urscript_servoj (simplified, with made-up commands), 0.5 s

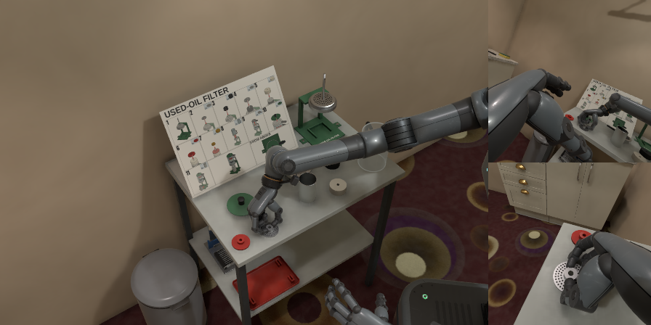R joints 59 10 -28 41 66 -63 -10, 700 1 732, -31 30 -90, 80 59 -8, 6, tips 17 29 107, 25 61 109, 6 43 72, -13 40 64. L joints -31 59 7 112 -19 37 132, 455 295 921, 23 -92 -31, -92 -10 -38, 96, tips 17 13 122, 29 -106 123, 6 -107 125, -18 -107 121. Torso joints 543. Base. Camera 558 924 1978, 15 -69 -71, -99 -16 -6
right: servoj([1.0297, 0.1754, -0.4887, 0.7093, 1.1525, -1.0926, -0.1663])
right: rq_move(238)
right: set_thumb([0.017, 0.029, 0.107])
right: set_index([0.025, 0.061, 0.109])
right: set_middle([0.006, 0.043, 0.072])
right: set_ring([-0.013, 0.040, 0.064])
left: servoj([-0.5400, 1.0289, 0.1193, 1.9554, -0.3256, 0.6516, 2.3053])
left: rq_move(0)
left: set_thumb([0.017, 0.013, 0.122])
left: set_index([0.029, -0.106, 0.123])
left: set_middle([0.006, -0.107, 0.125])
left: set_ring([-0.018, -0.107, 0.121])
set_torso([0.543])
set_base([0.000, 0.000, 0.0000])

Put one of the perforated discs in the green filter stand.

right: servoj([1.0144, 0.2026, -0.4814, 0.8077, 1.1298, -1.1390, -0.1022])
right: rq_move(255)
right: set_thumb([0.018, 0.033, 0.106])
right: set_index([0.025, 0.056, 0.107])
right: set_middle([0.006, 0.044, 0.067])
right: set_ring([-0.013, 0.040, 0.059])
